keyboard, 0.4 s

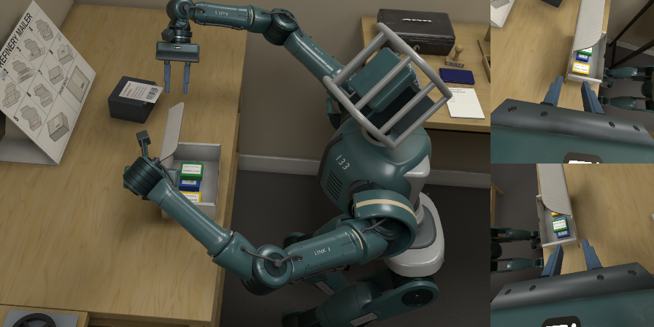R -152 981 1220, -4 78 -63, -100 -2 4, 36. L -165 980 885, 2 77 64, 100 2 -5, 36. Base. Camera 2050, 2 72 70, 100 -3 0

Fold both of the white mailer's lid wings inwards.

R> a6 f27 s22 j1 L> a4 f27 w21 q1 j1
